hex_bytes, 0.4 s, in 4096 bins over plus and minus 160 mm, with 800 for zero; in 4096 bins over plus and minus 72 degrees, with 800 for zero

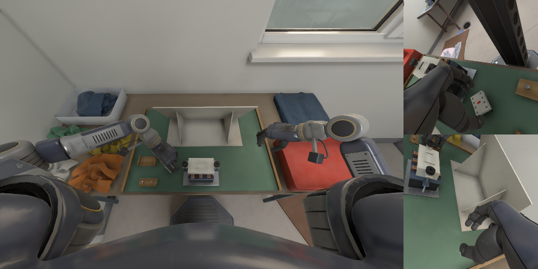R 263 485 247, 0 100 0, -82 0 57, 33, tips 15 23 124, 24 71 125, 7 71 125, -10 40 66, -21 39 60. L -155 603 211, 0 100 0, -77 0 63, 56, tips 15 -11 124, 24 -82 125, 6 -82 125, -10 -40 66, -22 -39 60. Base. Head 0 58. Camera 1472, 0 85 53, 100 0 0

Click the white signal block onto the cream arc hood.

800800800800800800A788008008008008008008008008008008008008008008008047F687F8037FF7EF6A1800800800800800800800800800800800800800800800800800800800800
